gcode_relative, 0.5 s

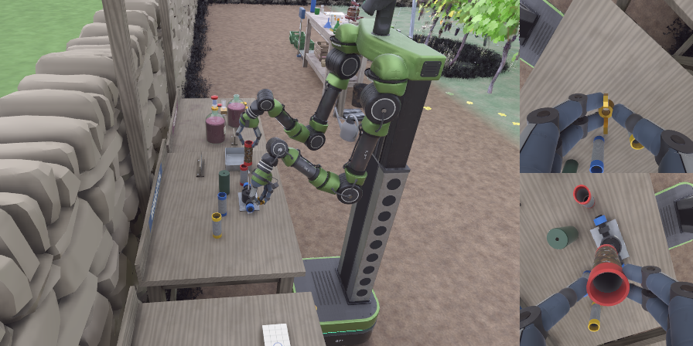R 503 -149 1158, 0 0 -100, -95 30 0, 33, tips 0 -25 145, 12 25 146, -12 25 146. L 483 205 1087, 0 0 -100, 84 54 0, 5, tips 0 14 144, 12 -9 146, -12 -8 146. Base. Camera 648 1375 2016, -11 -82 -56, -99 11 4

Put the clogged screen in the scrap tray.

T1 G91 G1 X11.6 Y-126.4 Z3.3 A-0.1 B0.1 C-13.9 S18.2
T2 G91 G1 X-0.2 Y-1.0 Z0.3 A0.0 B0.0 C0.0 S0.0
